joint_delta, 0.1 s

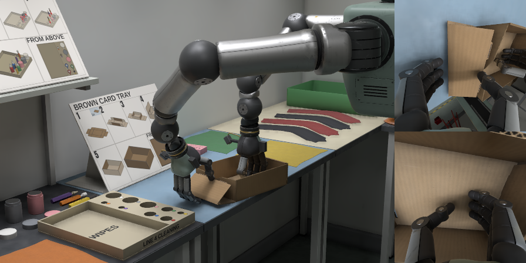R joints 91 10 -120 94 -62 -2 -92, 471 -37 19, 0 -3 -100, -7 -100 3, 26, tips 0 -20 142, 23 24 145, 0 24 145, -23 24 145. L joints 88 39 -119 83 -43 31 -148, 532 155 42, -17 -52 -84, -25 -80 55, 67, tips 0 44 145, 23 -41 147, 0 -41 147, -23 -42 146. Torso joints 765. Base. Camera -358 1613 646, 51 -82 -25, -85 -52 -1

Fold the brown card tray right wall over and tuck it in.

R492497494492504498496512t500491503i500503501m500503502r500504501 L502499502503498498504501t500500501i500500500m500500500r500500500
